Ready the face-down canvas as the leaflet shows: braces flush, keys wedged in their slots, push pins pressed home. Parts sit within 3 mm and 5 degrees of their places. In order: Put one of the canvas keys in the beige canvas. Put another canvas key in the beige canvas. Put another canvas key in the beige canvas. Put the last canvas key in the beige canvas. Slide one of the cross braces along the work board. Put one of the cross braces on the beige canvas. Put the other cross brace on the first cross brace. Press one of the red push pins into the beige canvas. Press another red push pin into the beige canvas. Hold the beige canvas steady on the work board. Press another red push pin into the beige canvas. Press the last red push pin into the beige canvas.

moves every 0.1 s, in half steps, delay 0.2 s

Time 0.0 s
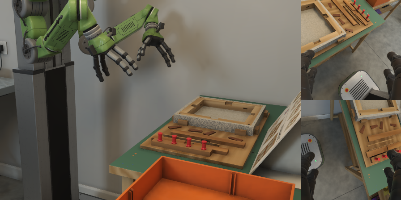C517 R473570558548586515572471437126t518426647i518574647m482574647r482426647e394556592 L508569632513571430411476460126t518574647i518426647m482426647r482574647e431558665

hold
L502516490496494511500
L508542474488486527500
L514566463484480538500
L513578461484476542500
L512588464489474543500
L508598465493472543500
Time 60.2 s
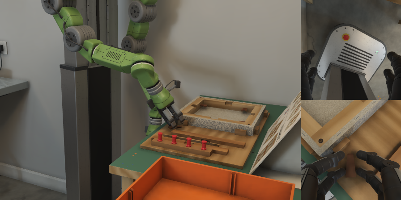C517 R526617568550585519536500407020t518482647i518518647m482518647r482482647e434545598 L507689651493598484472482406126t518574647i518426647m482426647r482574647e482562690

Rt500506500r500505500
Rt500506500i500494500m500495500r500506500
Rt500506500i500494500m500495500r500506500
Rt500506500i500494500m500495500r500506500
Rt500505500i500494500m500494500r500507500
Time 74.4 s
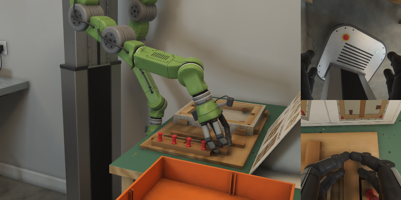C517 R560616512543588480458500409000t518492643i518505641m482520647r482480647e473542569 L507689651493598484472482406126t518574647i518426647m482426647r482574647e482562690

Rt500496501i500505502m500491497r500509497
Rt500503499i500496498m500484495r500516495
Rt500507497i500490496m500481493r500520493
Rm500481493r500519493
Ri500496498
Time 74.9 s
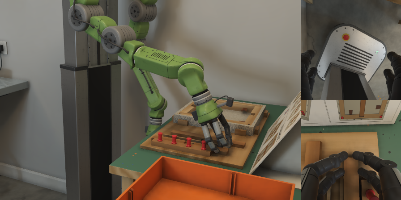C517 R560616512543588480458500409000t518491643i518507642m482520647r482480647e473542569 L507689651493598484472482406126t518574647i518426647m482426647r482574647e482562690

Rt500499500i500501500m500485495r500514495
Rt500494502i500509503m500494498r500506498
hold
Rt500499501i500501501m500488496r500513496
Rt500506497i500491496m500481493r500519493
Rt500507497i500490496
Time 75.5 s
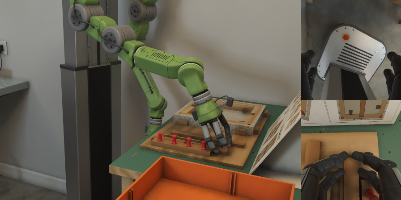C517 R560616512543588480458500409008t518488644i518511644m482521647r482479647e473542569 L507689651493598484472482406126t518574647i518426647m482426647r482574647e482562690

Rr500519493
Rt500502500i500497499
Rt500496503i500506503m500491498r500509498
Rt500494503i500509504m500494499r500506499
Rt500496501i500505502m500491497r500509497
Rt500503498i500496498m500484495r500516494
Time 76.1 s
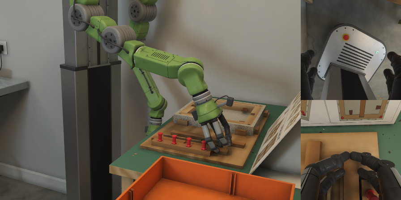C517 R560616512543588480458500409001t518490644i518508643m482520647r482480647e473542569 L507689651493598484472482406126t518574647i518426647m482426647r482574647e482562690

Rt500507497i500490496m500481493r500519493
hold
Ri500496498
Rt500496502i500505502m500490497r500510497
Rt500494502i500509503m500494498r500506498
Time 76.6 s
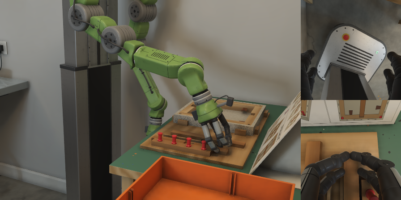C517 R560616512543588479458500409000t518492643i518505642m482520646r482481647e473542569 L507689651493598484472482406126t518574647i518426647m482426647r482574647e482562690

Rm500494499
Rt500499500i500501500m500491497r500510497
hold
Rm500490497
Rt500501500
hold
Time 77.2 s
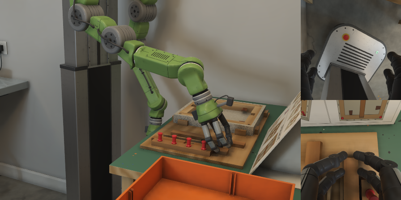C517 R560616512543588479458500409007t518488645i518511644m482519646r482480647e473542569 L507689651493598484472482406126t518574647i518426647m482426647r482574647e482562690

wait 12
R511502495
R524502489
R533502485
R533504485m500492498
R533506485t500502500i500498500m500491498r500509498
